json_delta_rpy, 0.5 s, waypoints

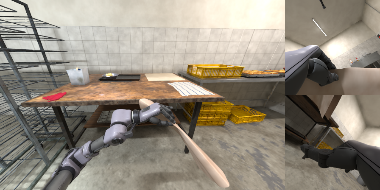R 479 -161 432, 59 29 -75, 68 33 66, 35, tips 99 30 87, 24 81 125, 5 80 125, -13 77 121, -31 61 110. L 518 251 921, 66 -58 -47, -43 23 -88, 0, tips 15 -35 125, 21 -50 125, 5 -49 126, -11 -48 122, -36 -85 110. Base. Head 52 23. Camera 218 72 1180, 57 72 -39, 78 -62 0

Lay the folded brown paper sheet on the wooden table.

{"right": {"position": {"x": 0.2, "y": 0.5, "z": 0.0}, "thumb": {"thumb_x": -0.1, "thumb_y": -0.5, "thumb_z": -0.1}, "index": {"index_x": 0.5, "index_y": 0.0, "index_z": 0.0}, "middle": {"middle_x": 0.0, "middle_y": 0.7, "middle_z": -0.1}, "ring": {"ring_x": -0.4, "ring_y": 0.5, "ring_z": 0.3}, "little": {"little_x": -0.1, "little_y": 0.6, "little_z": 0.2}}, "left": {"position": {"x": -25.0, "y": 72.1, "z": 137.2}, "rotation": {"roll": -3.1, "pitch": -6.3, "yaw": 15.3}, "thumb": {"thumb_x": 5.0, "thumb_y": -36.8, "thumb_z": -17.8}, "index": {"index_x": -1.1, "index_y": 19.2, "index_z": -9.4}, "middle": {"middle_x": 0.0, "middle_y": 10.9, "middle_z": -6.6}, "ring": {"ring_x": 0.0, "ring_y": 0.8, "ring_z": -0.4}, "little": {"little_x": -0.6, "little_y": -2.0, "little_z": -0.9}}, "base": {"forward": 0.0, "left": 0.1, "turn_left": 0.0}}
